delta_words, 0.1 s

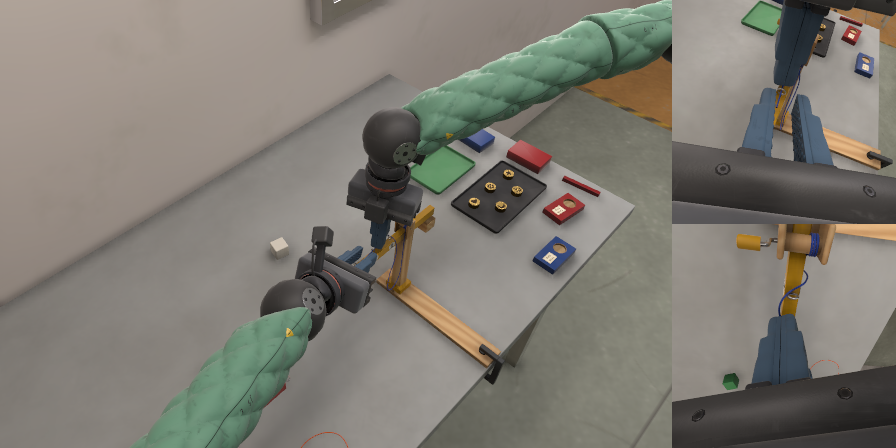R 71 734 621, -5 99 -9, 90 1 -43, 0. L 43 724 575, 49 40 77, 84 0 -54, 16. Camera 939, 0 74 67, 100 0 0

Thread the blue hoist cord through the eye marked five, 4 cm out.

R right 0 L right 0
